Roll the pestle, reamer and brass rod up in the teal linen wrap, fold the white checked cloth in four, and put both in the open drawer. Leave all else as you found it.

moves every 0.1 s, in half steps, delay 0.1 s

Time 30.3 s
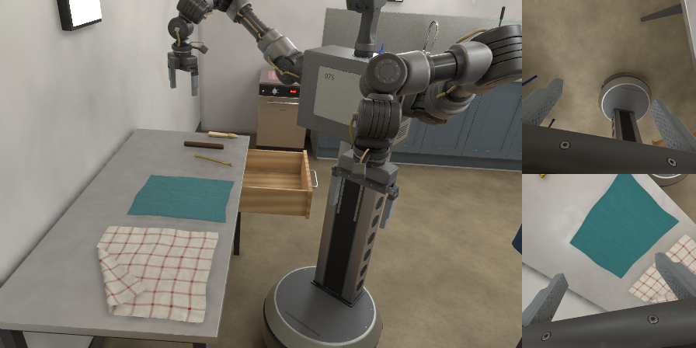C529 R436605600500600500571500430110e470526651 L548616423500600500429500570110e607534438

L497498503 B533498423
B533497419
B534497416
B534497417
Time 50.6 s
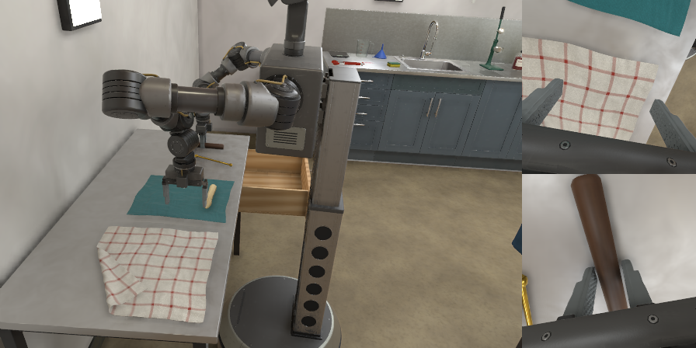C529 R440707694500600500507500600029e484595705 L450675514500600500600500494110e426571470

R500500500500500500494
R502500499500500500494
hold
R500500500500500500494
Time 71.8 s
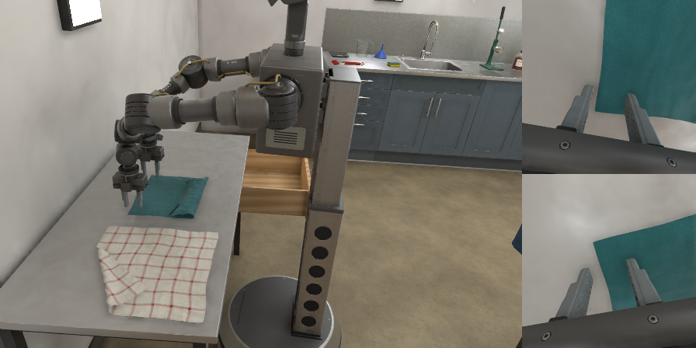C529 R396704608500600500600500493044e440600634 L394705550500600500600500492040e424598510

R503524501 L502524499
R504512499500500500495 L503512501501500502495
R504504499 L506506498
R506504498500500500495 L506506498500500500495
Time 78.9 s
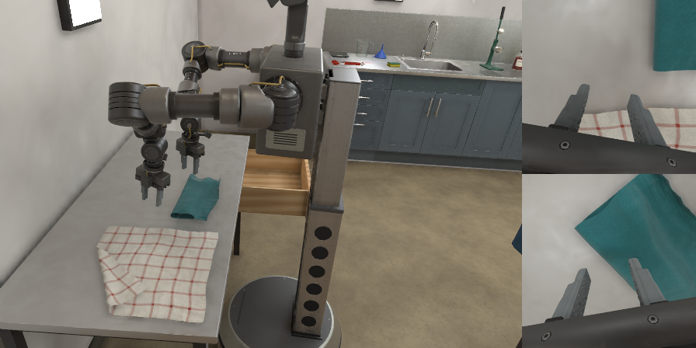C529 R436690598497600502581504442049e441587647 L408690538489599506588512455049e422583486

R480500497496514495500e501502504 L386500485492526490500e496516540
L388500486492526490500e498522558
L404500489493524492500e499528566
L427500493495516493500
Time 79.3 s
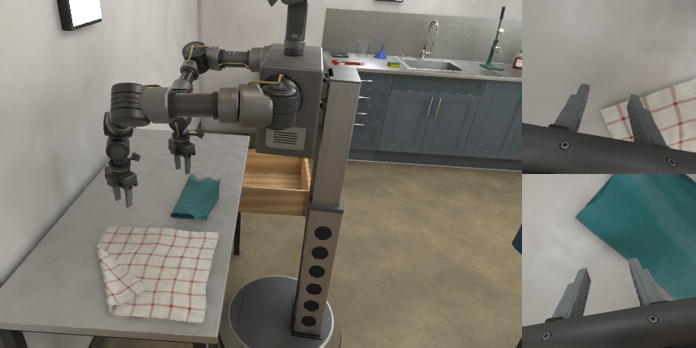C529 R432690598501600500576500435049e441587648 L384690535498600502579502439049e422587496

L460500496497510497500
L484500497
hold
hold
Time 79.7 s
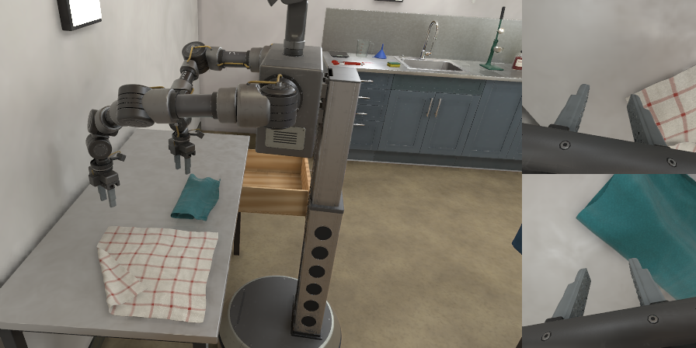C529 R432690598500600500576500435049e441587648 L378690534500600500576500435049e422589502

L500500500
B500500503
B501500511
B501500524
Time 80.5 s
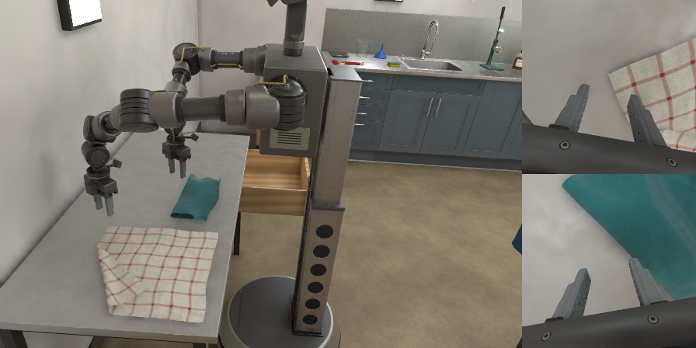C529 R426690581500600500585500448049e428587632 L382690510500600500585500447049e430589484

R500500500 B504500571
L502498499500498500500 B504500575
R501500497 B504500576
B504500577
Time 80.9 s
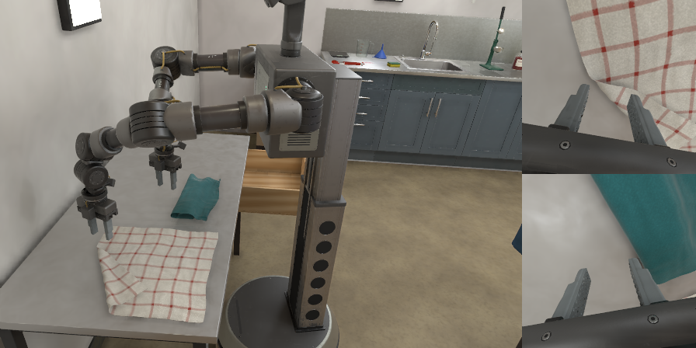C529 R422690555500600500595500468049e413587605 L395690476500600500595500468049e447589461

B504500575
B504500570
B504500562
B504500554
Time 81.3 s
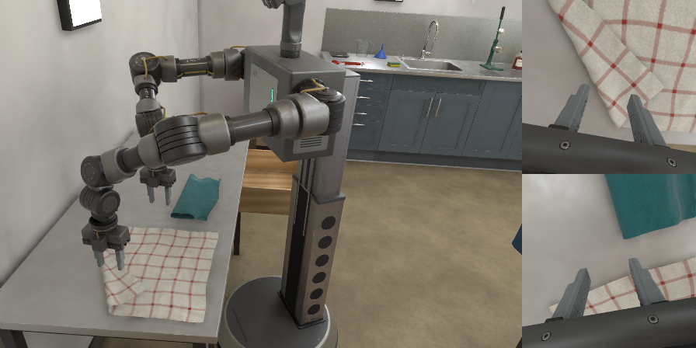C529 R424690529500600500599500488049e404587576 L414690446500600500599500489049e468589444

B503500545
R499500503 L499500503 B502500535
B501500522
R500498504 B501500509
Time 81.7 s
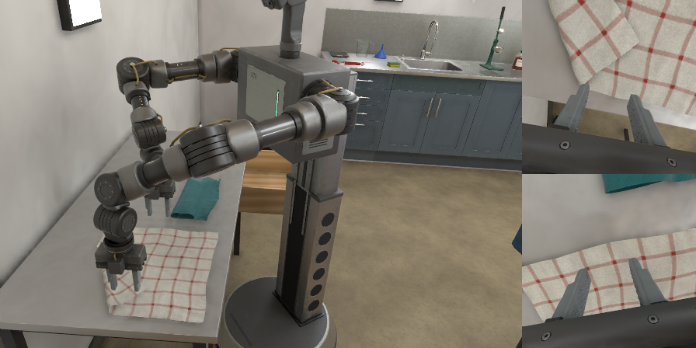C529 R427690516500600500600500499049e402587561 L426690433500600500600500500049e480589436

L498498505500502500500
hold
hold
R500500500
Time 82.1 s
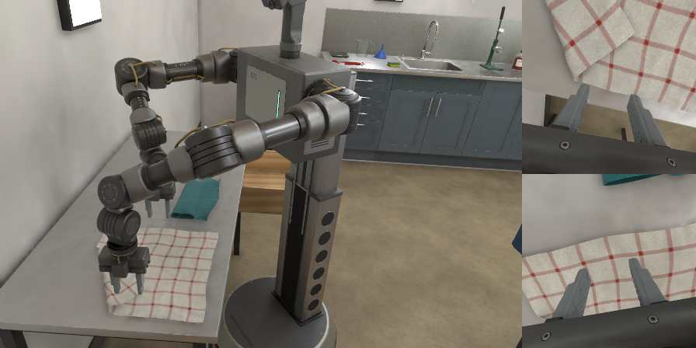C529 R426690517500600500600500500049e402587561 L426690433500600500600500499049e480589436

hold
L500500500
hold
hold
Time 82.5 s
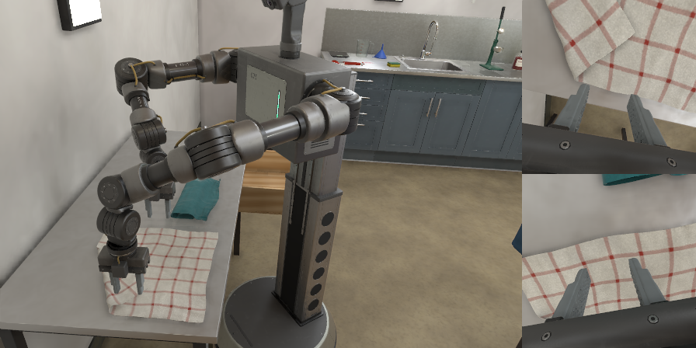C529 R426690517500600500600500500049e401587561 L426690433500600500600500499049e480589436

hold
hold
R502518499 L503518497
R504538499 L505538496
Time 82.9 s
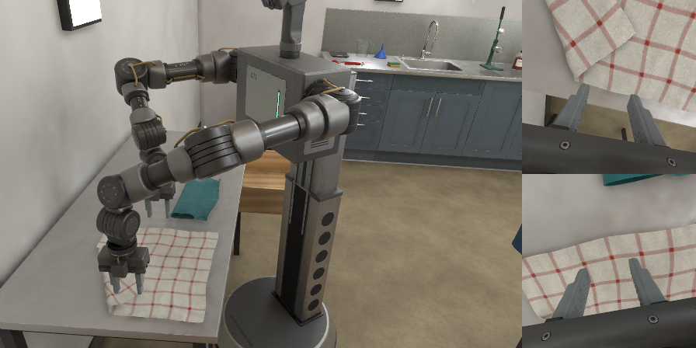C529 R426691517500600500600500499049e402587561 L426691433500600500600500499049e480590437

R504558500 L506556493500498500500e501552508
R504564499 L504562492e503558514
R504558499 L504558494
R502546499 L503546497
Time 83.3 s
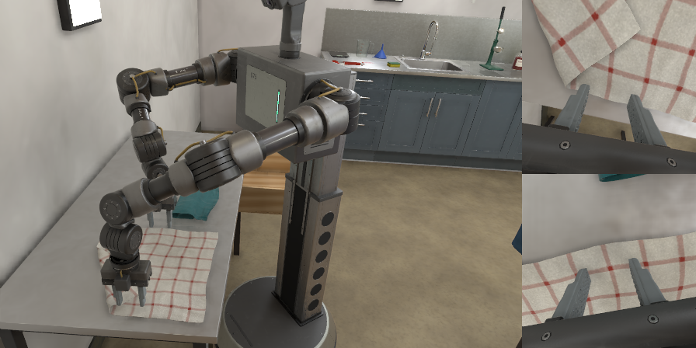C529 R427702516500600500600500500049e403597560 L427703432500600501600500500049e480600439

R501532502 L502532499
R501522502 L501522502
R500512500 L500512500
hold
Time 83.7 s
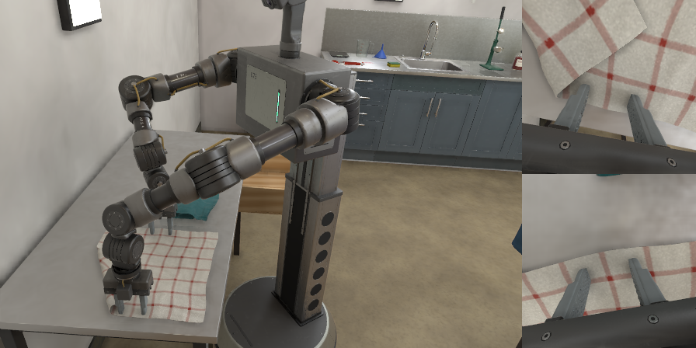C529 R427707517500600500600500500049e404600559 L427707432500600500600500500049e479604442

R500504500500500500497
R500504500500500500490
R500504500500500500490
R500504500500500500506
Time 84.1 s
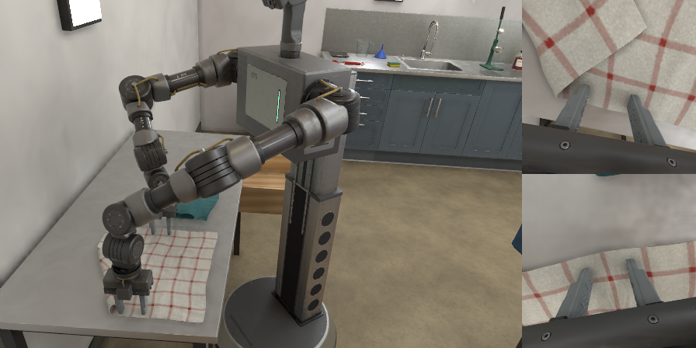C529 R427707517500600500600500500040e404600559 L427707432500600500600500500049e479604442

hold
hold
hold
hold
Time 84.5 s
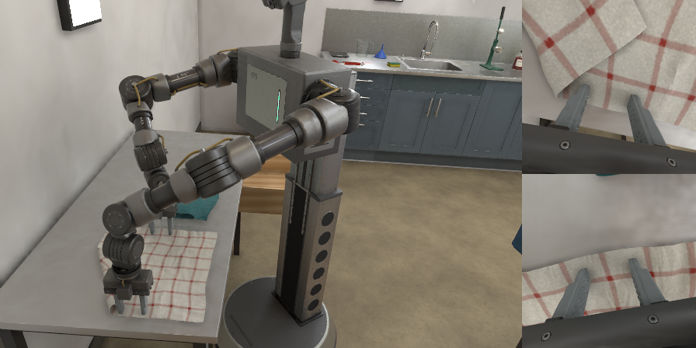C529 R427707517500600500600500500049e404600559 L427707432500600500600500500049e479604442

R500506500500500500490 L500506500500500500490
R500506500500500500490 L500508500500500500490
R500506500500500500490 L500508500500500500490
L500508500500500500490
R498506501500500500490 L500508500500500500490
R498506501500500500490 L500508500502500499490
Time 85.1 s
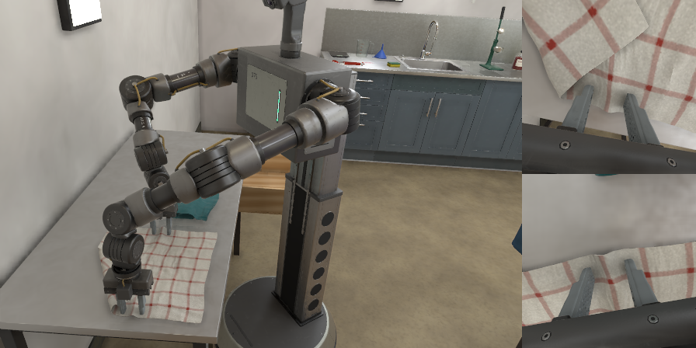C529 R428707516500600500600500500033e404600559 L427707432500600500600500500032e479604442

R498506501500500500490 L500508500502500499490
R498506501502500499490 L500508500500500500490
R498506501502500499490 L502508499500500500490
R498506501500500500490 L502508499500500500490
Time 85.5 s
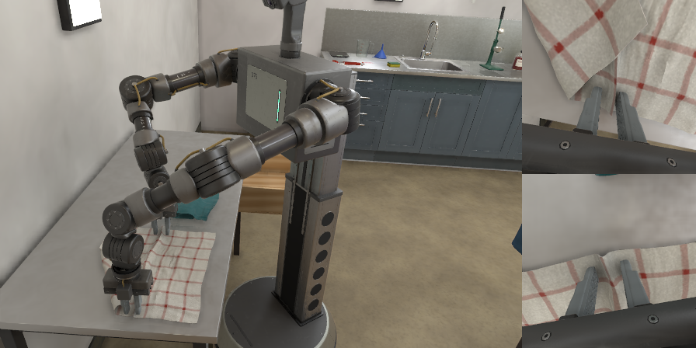C529 R427707516500600500600500500020e404600559 L427707432500600500600500500014e479604442

R498506501500500500490 L502508499502500499495
R498506501500500500491 L500508500502500499495
R500506500500500500494
R500506500500500500495
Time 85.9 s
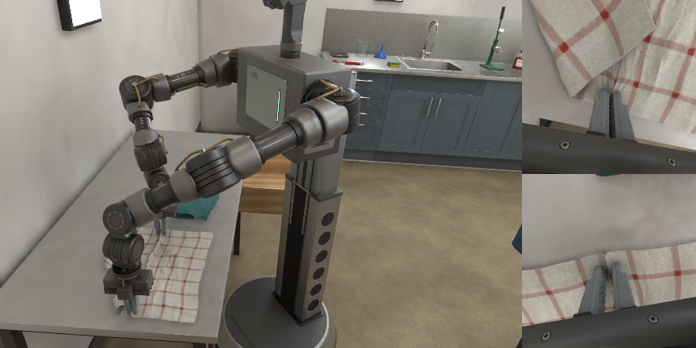C529 R427707516500600500600500500003e404600559 L427707432500600500600500500003e479604442

hold
hold
R494482502501500502500 L496482500501500502500
R490452502e491460503 L491452499
R483416500500500504500e487432505 L483416495500498504500
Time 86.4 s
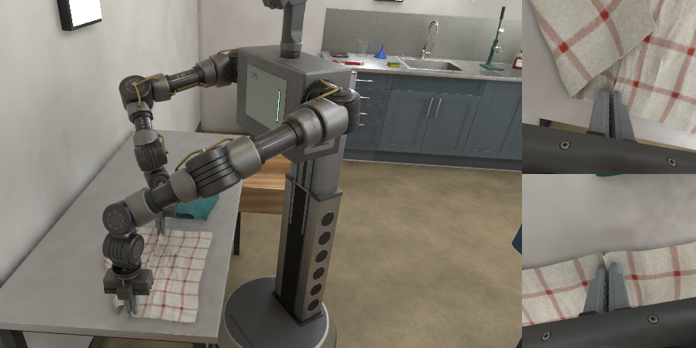C529 R427705517499600500600501500003e404597560 L427705432499600500600501500003e480601440

R477396502500500506500e486412507 L478394498498500507500
R472388504499500509500 L472386500499500509500
R465386504501500508500 L466386500501500508500
R462388501501500508500 L461388498501500508500
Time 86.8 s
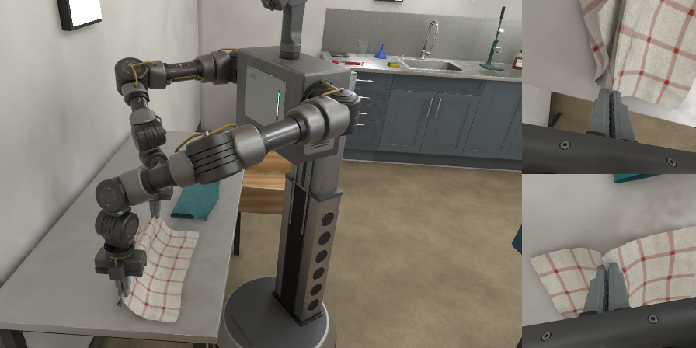C529 R421682517494600499600506500003e401580562 L421682431494600500600506500003e481586434

R458390503501500508500 L459388498501500508500
R458392503501500508500e502414523 L460390500500500506500e492430514
R463394503501500508500e506416521 L461394499500500506500e491434521
R467408504e509428518 L468408499500500506500
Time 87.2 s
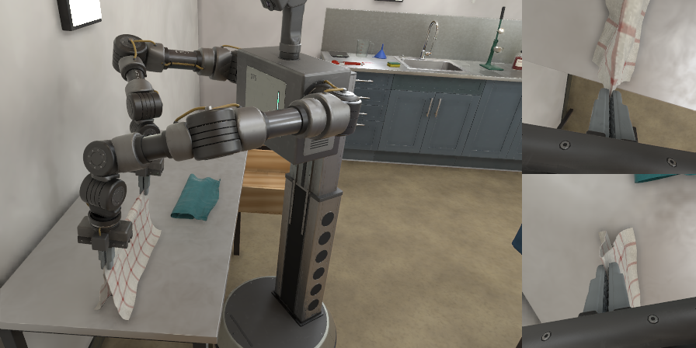C529 R414662517489599499599511500003e401563567 L414663431489599500599511500003e480573437

R474430503501500504500 L474430499500500504500
R483460500 L484460497499500503500
R494486500501500502500
hold
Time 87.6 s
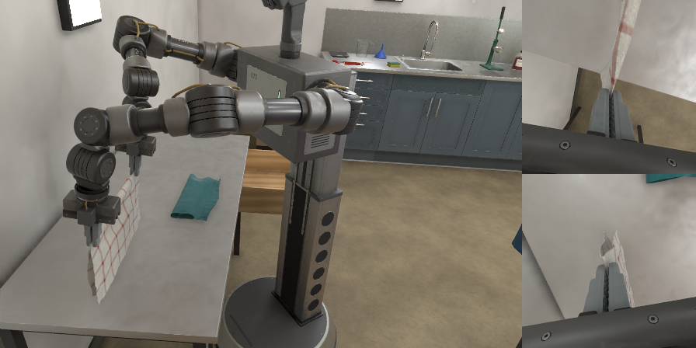C529 R409650517487599500599513500003e402556570 L409650431486599500599514500003e479567439

hold
hold
hold
hold
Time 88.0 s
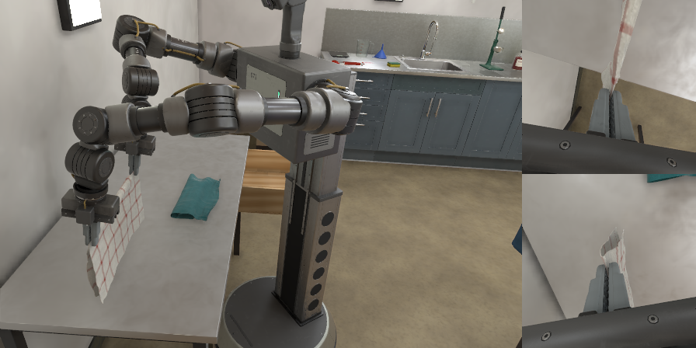C529 R409650517486599500599514500003e402556570 L409650431486599500599514500003e479567439

hold
hold
hold
hold
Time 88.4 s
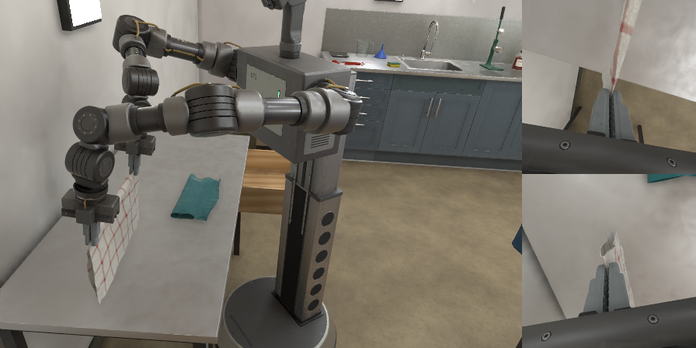C529 R409650517486599500599514500003e402556570 L409650431486599500599514500003e479567439

hold
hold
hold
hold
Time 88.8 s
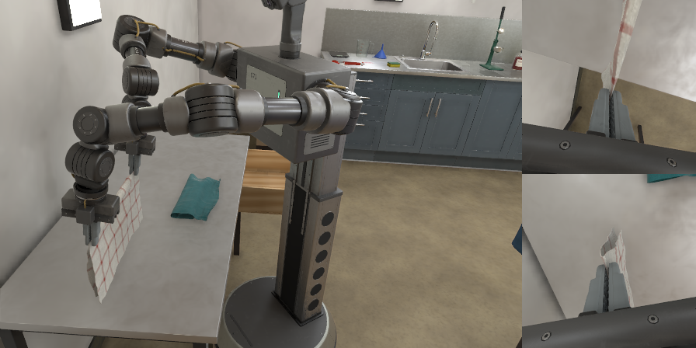C529 R409650517486599500599514500003e402556570 L409650431486599500599514500003e479567439

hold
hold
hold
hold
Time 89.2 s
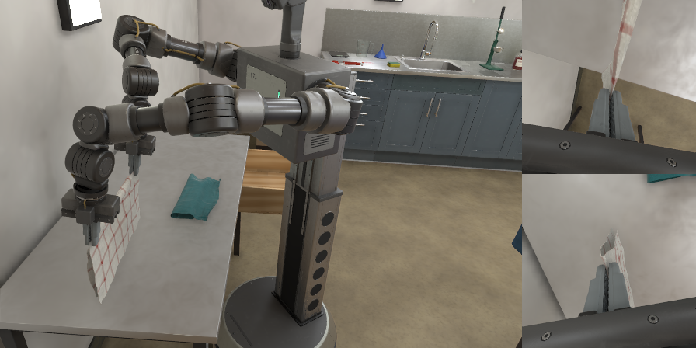C529 R409650517486599500599514500003e402556570 L409650431486599500599514500003e479567439

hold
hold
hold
R513522501 L515522499
R528542500 L529544498
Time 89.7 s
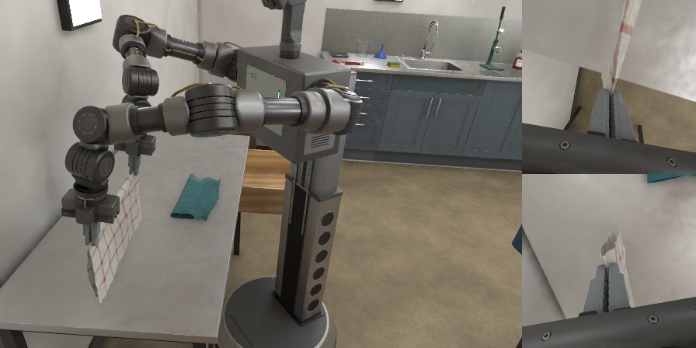C529 R410651517486599499599514500003e402556569 L410651431486599500599514500003e480568438

R553564499 L554564497
R574568498501500497500 L573570494
R591564498 L592566496499500498500
R603554500500500496500 L604556498500500496500
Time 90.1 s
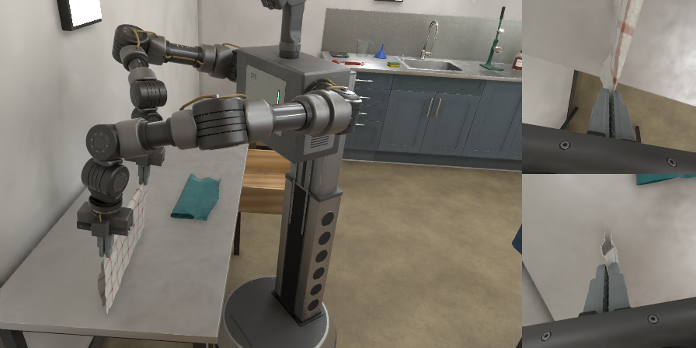C529 R422663517487599500599513500003e403566562 L423664431487599500599513500003e490573426

R607550501500500496500e526540437 L606550499500500494500e565516440
R608554503500500494500e530544436 L606554499500500494500e560518450
R603560500500500494500 L600558499500500494500
R599564502501500491500 L597564498501500491500
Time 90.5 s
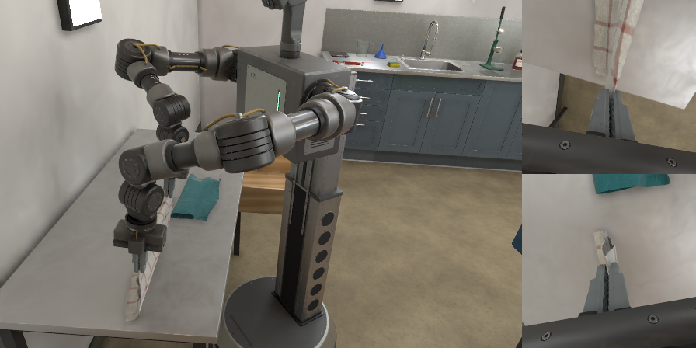C529 R440672517490599500599510500003e408575549 L441672431490599500599510500003e502577415

R594570501501500491500 L593572498501500491500
R590576501501500491500 L591576498499500492500
R582578502499500492500 L583580499499500492500
R575578502499500492500 L575580500499500492500
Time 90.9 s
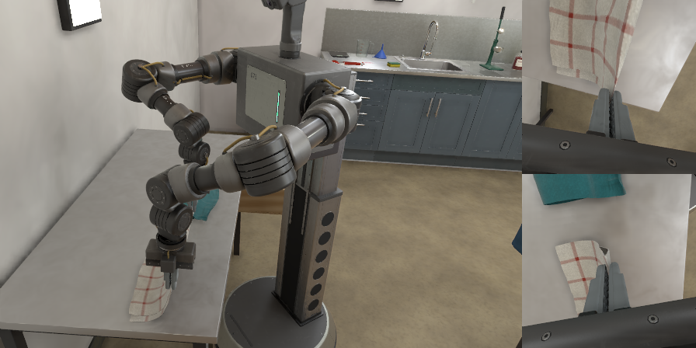C529 R460688517496600500600504500003e415589540 L460688431496600500600504499003e510585410

R563572502500500494500e530572478 L559574499
R550566503500500496500e531560480 L549564501499500496500e516536496
R539556502500500496500e526552488 L540556500
R535546502e521544492 L534548500499500496500
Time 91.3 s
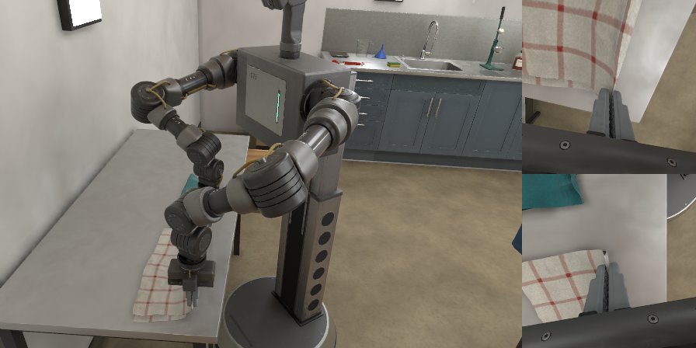C529 R470701517499600500600501500003e421602537 L470701431499600500600501499003e513593409

R520530503e513528495 L521530499
hold
L502502499
hold
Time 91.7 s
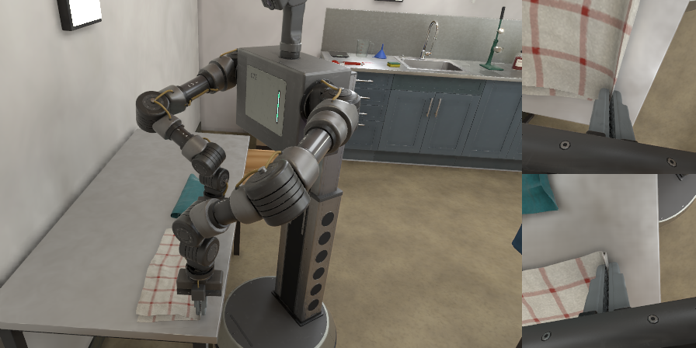C529 R472704517500600500600500500003e423605536 L472704431500600500600500499003e514595409

hold
R503502501500500500540 L500502500500498500540
R503502501500500500540 L500502500500498500540
R503502501500500500540 L500502500500500500540
R502498499500500500540 L501498502500500500540
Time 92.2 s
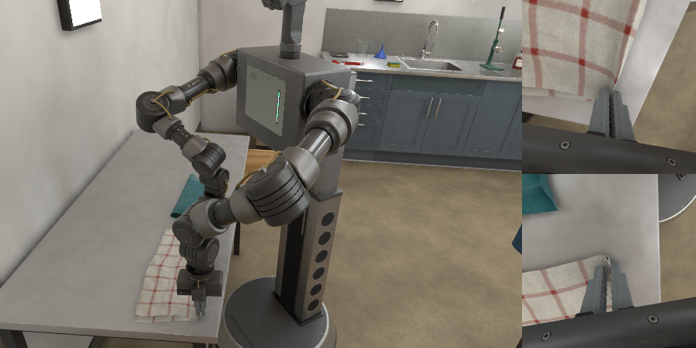C529 R472705517500600500600500500029e423605536 L472705431500600500600500500007e514596409

R499478496500500500540 L505476507500500500540
R490456491500498500529 L507454512500498500540
R477452485499488498500 L511452517500488500537
R466464478499476498500 L517466523502478499500
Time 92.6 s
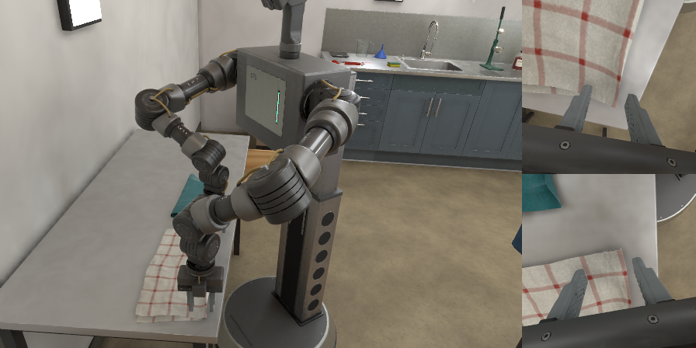C529 R470698516500600500600500503072e421600536 L474698433500600500600500503064e515592407

R454478474497468499500 L519478527503468501500
R444486470497462499500 L522486530503462501500
R441492468497460499500e479472518 L523492532503460501500
R440492465498460501500e485470512 L524494536504460500500
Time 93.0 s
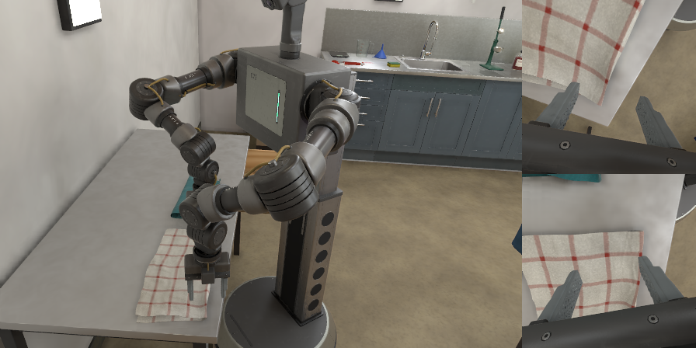C529 R462695511501600499597499524072e416594540 L477695438499600501597501524072e518592406

R443494461496460501500e487476511 L521494539504460499500
R444494459496460500500e490476508 L519496540502460499500
R451496460497460499500e495482504 L511496541503460501500e489504506
R458496462497460499500e498484501 L507498542503460501500
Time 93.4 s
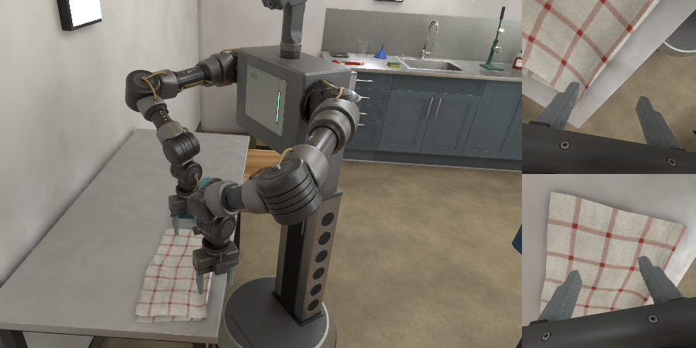C529 R450694503502600497587500549072e415589541 L481694446498600503587500550072e518593406

R466498461497460499500e504488494 L503498544503460501500
R468500461497460499500e508492488 L501500544503462501500
R471498457497460499500e513488484 L495498544503460503500
R474500458499460498500 L493500543503460501500
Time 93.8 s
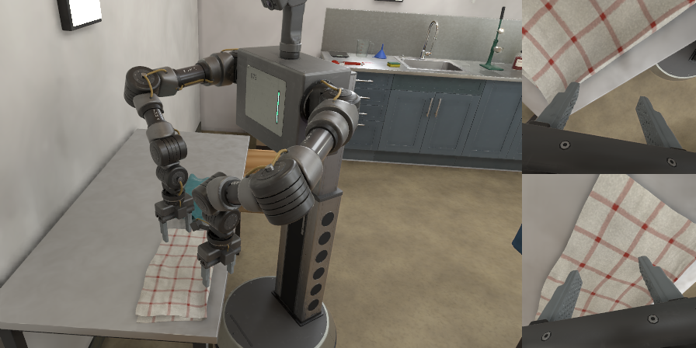C529 R443693494504600496568500574072e416587539 L481693455495600504568500574072e514595408

R478500457497460497500 L488500543501460502500
R480500456497460497500 L486500542501460502500
R484498461497460499500 L480498539501460504500
R489498466499460498500e519510482 L477500536501460502500
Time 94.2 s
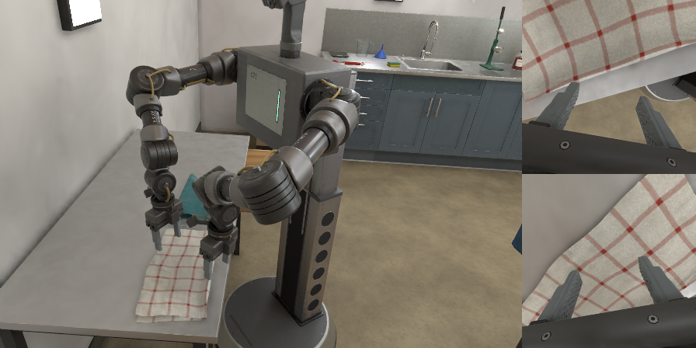C529 R439693486507600496548500588072e420586535 L479693463493600503548501588072e508597412

R493500470499460498500e515520488 L477500536501460502500
R495502470499462498500e519522487 L473500536501460502500
R495500470499462498500e523520481 L470500535501462504500
R495500470499462498500e525518482 L469500533501462504500
